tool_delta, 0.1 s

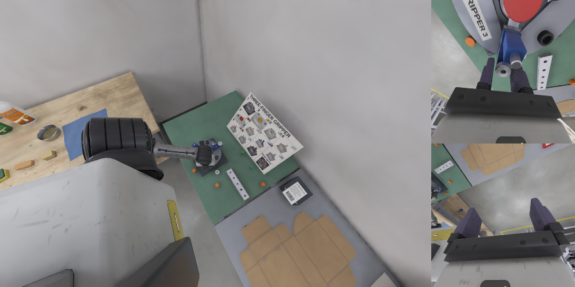R 288 221 -389, 0 100 0, 34 0 -94, 94. L -52 801 222, 0 100 0, 100 0 5, 33. Base. Head 70 66. Camera 918, 0 91 41, 100 0 0

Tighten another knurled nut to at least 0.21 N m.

L500500500500500448500 B500500500
